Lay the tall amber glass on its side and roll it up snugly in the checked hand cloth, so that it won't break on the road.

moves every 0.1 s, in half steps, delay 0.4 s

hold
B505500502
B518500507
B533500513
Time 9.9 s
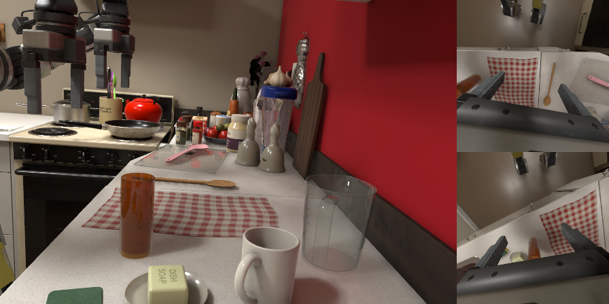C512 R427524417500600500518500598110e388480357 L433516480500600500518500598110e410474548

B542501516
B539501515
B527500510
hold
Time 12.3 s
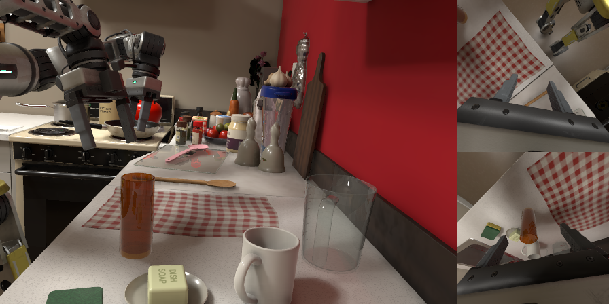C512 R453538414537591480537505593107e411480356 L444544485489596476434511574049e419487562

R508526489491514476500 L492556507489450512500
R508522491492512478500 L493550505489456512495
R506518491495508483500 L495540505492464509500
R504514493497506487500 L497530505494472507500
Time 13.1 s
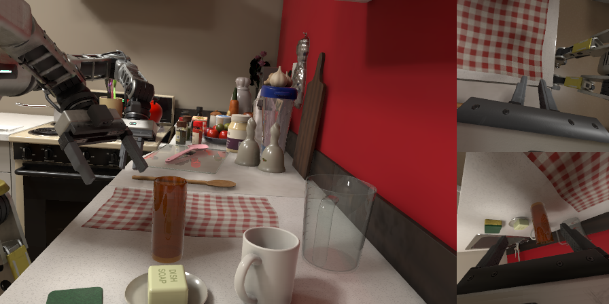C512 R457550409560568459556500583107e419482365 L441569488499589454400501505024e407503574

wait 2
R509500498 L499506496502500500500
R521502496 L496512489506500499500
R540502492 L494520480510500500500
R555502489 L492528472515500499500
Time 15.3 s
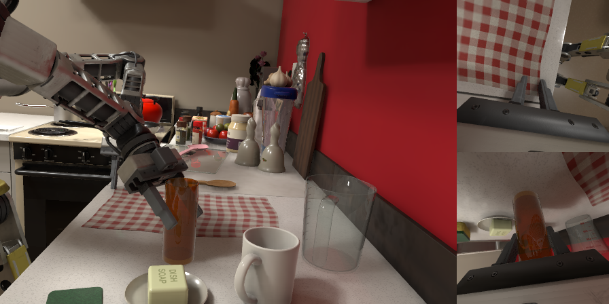C512 R489563397561567457557500582055e423494365 L438580480500594466400500501024e422503564

R502496498 L500512502
R502486500
R502470500 L500510502
R502460502 L500508502
R500464502e492472500 L500506502
R500472500e494478501
R500484500
hold
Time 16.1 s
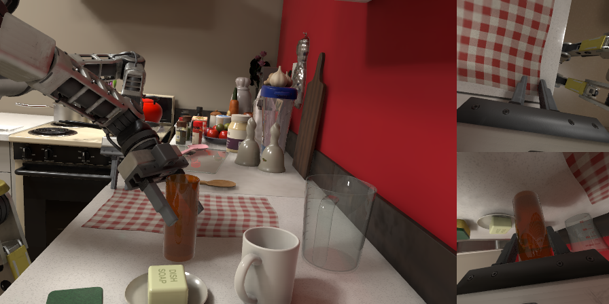C512 R489561396561567457558500582055e422493364 L438580480500594466400500501024e421503564

hold
R497502514509504506500
R494504527518510510500
R492504539528516514500
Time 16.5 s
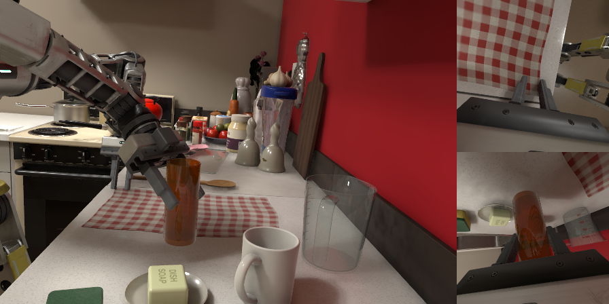C512 R489555396561567457557500582055e420489364 L438580480500594466400500501024e421503564

R490504547535518518500
R487504554543520521500
R485506562546524524500
R483508570550526527500
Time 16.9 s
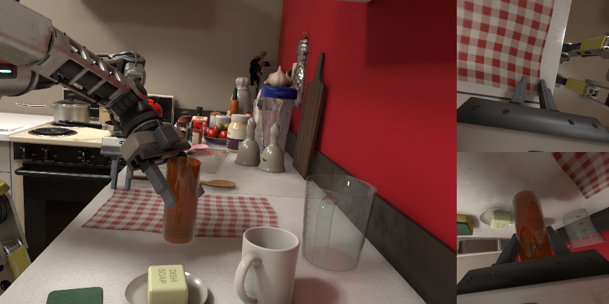C512 R488555399557572460560496580055e421489365 L438580480500594466400500501024e421503564

R483510574554528527500
R482514576557528528500
R482518578557528530500
R482522578555528530500
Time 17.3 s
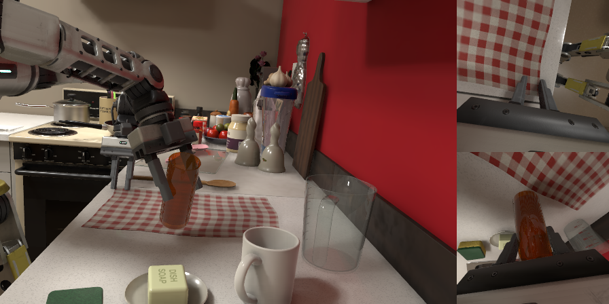C512 R485556411539589477574485566055e423492366 L438580480500594466400500501024e421503564

R482524578554528527500
R483526574552528525500
R484526568550526525500
R485530560544522523500
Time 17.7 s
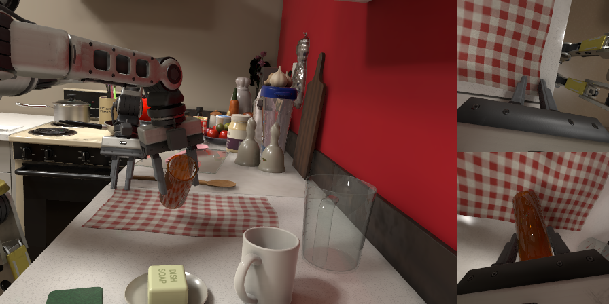C512 R481559427517598511589480541055e425500367 L438580480500594466400500501024e421503564

R487534552539520520500
R489538545532516515500
R493536533524512511500
R496530520513506507500
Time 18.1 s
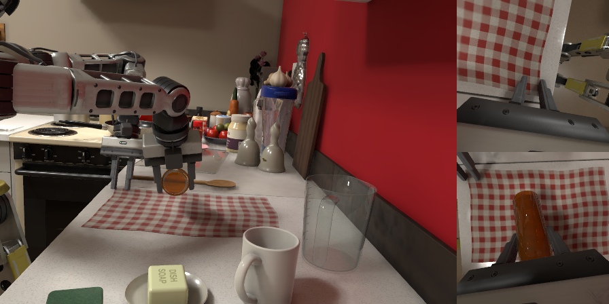C512 R478565443504589546598488515055e425513367 L438580480500594466400500501024e421503564

R498522508
R500518500
R500514498
R500508500
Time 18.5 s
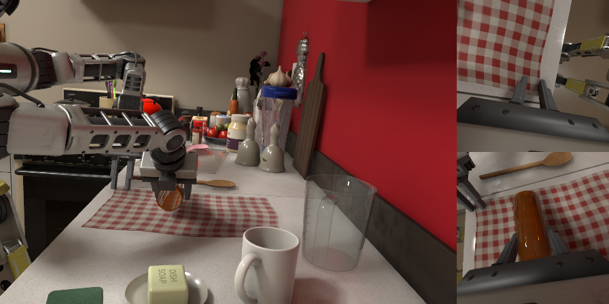C512 R475573453500576565600499501055e424525367 L438580480500594466400500501024e421503564

R500502500
hold
hold
R500502500
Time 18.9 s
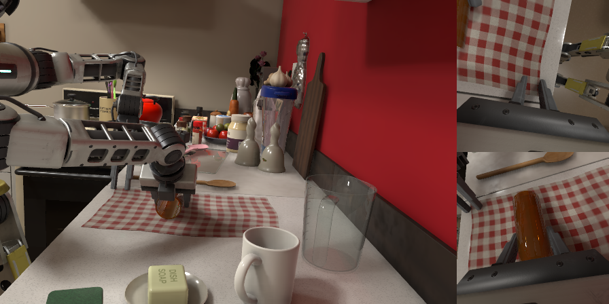C512 R475577454500575567600500500055e423527368 L438580480500594466400500501024e421503564

R500506500502500500521
hold
hold
hold
R502498500
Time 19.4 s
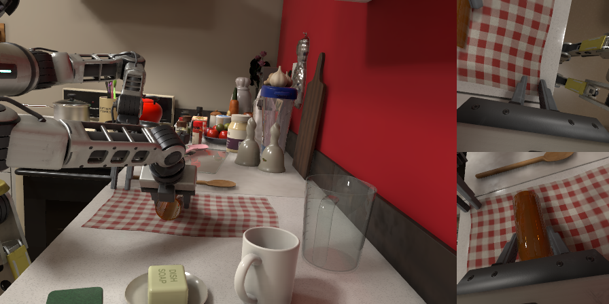C512 R475577454500574567600500500055e423528368 L438580480500594466400500501024e421503564

R501492496
R500480490
R500462482e498472481
R499446473
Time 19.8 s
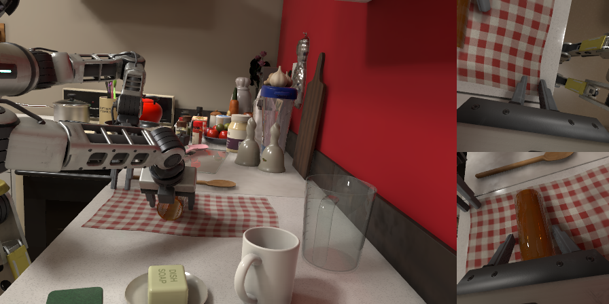C512 R475578454500574567600500500076e423528368 L438580480500594466400500501024e421503564

R499440467
R493442464498500500487
R480460457
R467482450498500502481
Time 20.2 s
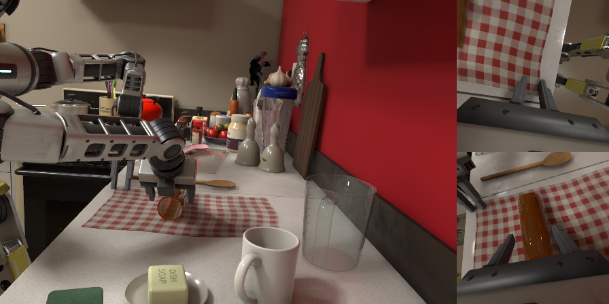C512 R475572451500574567600500500076e423525365 L438580480500594466400500501024e421503564

R454504446496500501500
R447518442496500501482
R444524443496500501500
R449522449496500501500
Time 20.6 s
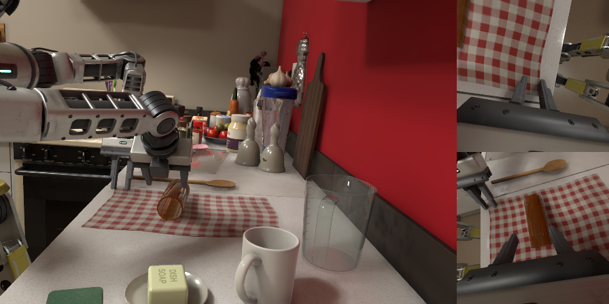C512 R472562442501575566600499500049e420519358 L438580480500594466400500501024e421503564

R463518464
R478512479498498500500
R490504490
R498502498500500502497
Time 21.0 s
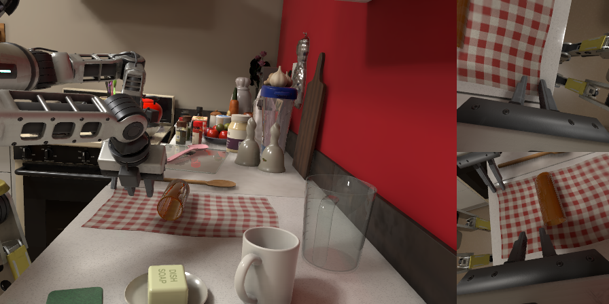C512 R461565430501577564600500499026e410519346 L438580480500594466400500501024e421503564

R500500500
R500500502500500500500
R502500500
R502500500
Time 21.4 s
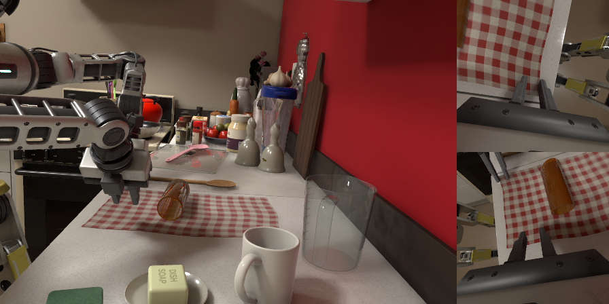C512 R456567426501578563600499500026e404519341 L438580480500594466400500500024e421503564

hold
hold
R494504501496500501500
R487510503492500500500
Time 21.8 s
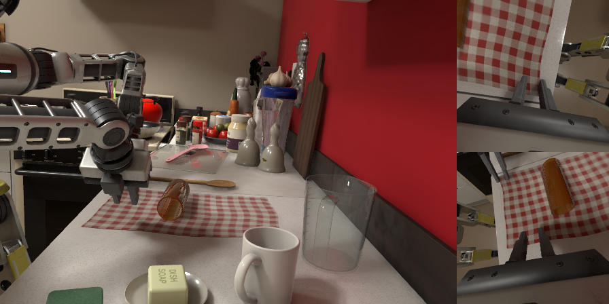C512 R456567426501578563600500500023e404519341 L438580480500594466400500500024e421503564

R474520505484500499500
R462528506476500499500
R451534508471500500500
R449536508469500502500e520480514
R456534505473500501500e521480517
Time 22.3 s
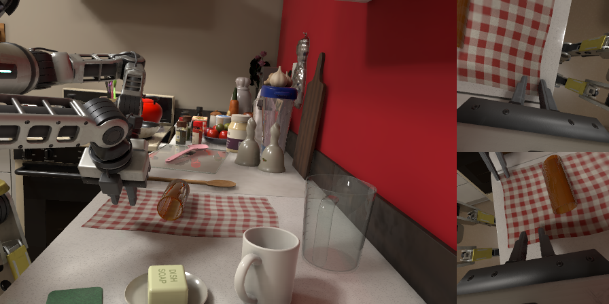C512 R455568426500579561600500500023e405519341 L438580480500594466400500501024e421503564

R466530505480500500500e517494516
R479524502488500500500e510502510
R492518500 L502506500
R502512500 L504504501
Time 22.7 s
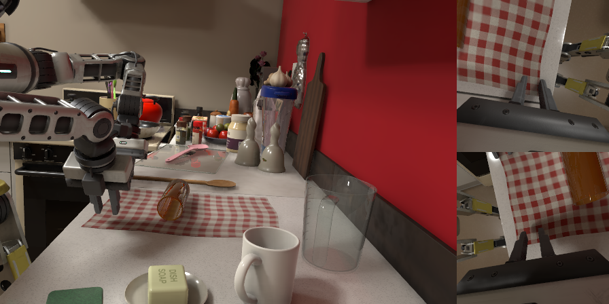C512 R445575428500590544600500500023e407516343 L438580480500594466400500501024e421503564

R508504502500500502490 L506504501500500500490
R510504500500500502490 L508506502500500500490
R510504500500500500490 L510506502500500500493
R508504500500500500495 L510504502
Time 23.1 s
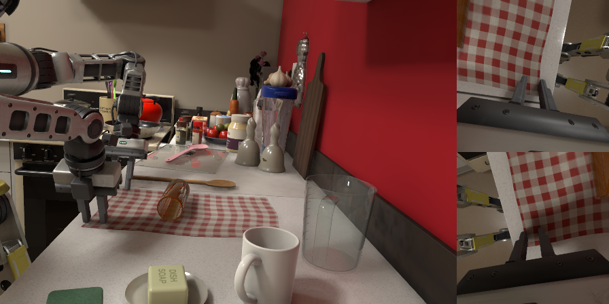C512 R440580428501594534600499500023e410515345 L438580480500594466400500501024e421503564

R508504500500500500493 L510506502
R508504500 L508506502500500500495
R506504499500500500495 L506504501
hold
